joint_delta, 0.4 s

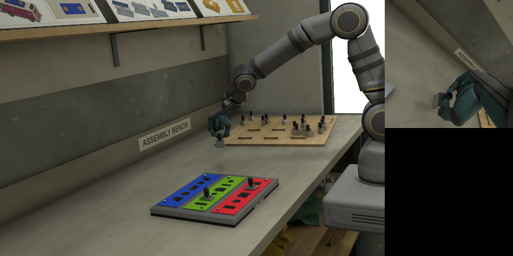R joints -9 9 -2 111 -32 27 47, 525 31 102, 2 -1 -100, 96 -27 2, 3, tips 14 26 90, 15 47 91, 6 38 53. Torso joints 443. Base. Camera -129 1218 433, 52 -83 -21, -85 -51 -10

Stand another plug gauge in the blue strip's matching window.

R296566534420357754943497t501505498i501494497m500500501 B500500500
